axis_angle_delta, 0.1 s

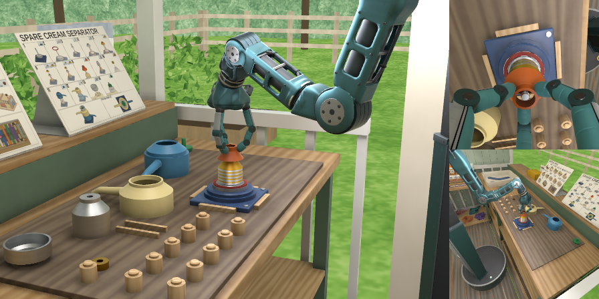R 337 -320 148, -2 1 -100, -34 94 1, 27, tips 0 -21 152, 20 12 152, -18 10 152. Base. Camera 546 991 491, -14 -96 -26, -99 15 0

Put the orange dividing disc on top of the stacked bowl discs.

position: 0.0 0.0 -1.6; rotation: -0.81 -0.58 -0.13 0.2; gripper: 1.2; thumb: 0.0 0.8 -0.3; index: -1.0 -0.6 -0.4; middle: 1.1 -0.6 -0.5
